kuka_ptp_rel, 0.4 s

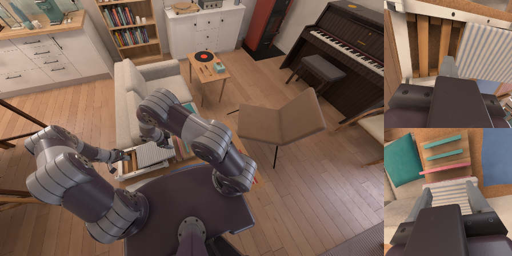R joints -43 42 21 94 -35 37 165, 381 1 220, 12 -35 -93, -99 0 -13, 72. L joints 31 47 44 78 55 27 -85, 398 291 114, 12 -36 -93, -5 -93 35, 0. Torso joints 843. Base. Camera 8 -28 944, 50 -15 -85, -30 -95 0

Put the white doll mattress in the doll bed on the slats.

R: PTP_REL {A1 0.11, A2 -0.23, A3 0.24, A4 0.25, A5 -0.68, A6 -0.01, A7 0.63}
L: PTP_REL {A1 -0.50, A2 -0.56, A3 0.37, A4 0.35, A5 0.54, A6 -0.39, A7 -0.11}
SET_base({forward 0.0, left -12.2, turn_left 0.11})
